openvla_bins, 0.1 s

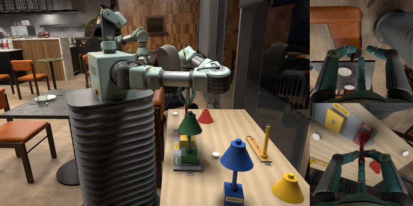R 166 -3 1137, 3 95 32, 6 -32 94, 8, tips 0 -12 146, 12 7 146, -10 6 146. L -84 -255 1605, 3 95 32, 41 28 -87, 29, tips 0 23 146, 20 -11 146, -19 -11 146. Base. Camera 559, -3 -95 -32

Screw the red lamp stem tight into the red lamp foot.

128 128 128 127 91 116 0 128 124 130 134 130 130 124 132 131 128 128 128 128 128 128 52 128 128 128 128 128 128 128 128 128 128 128 128
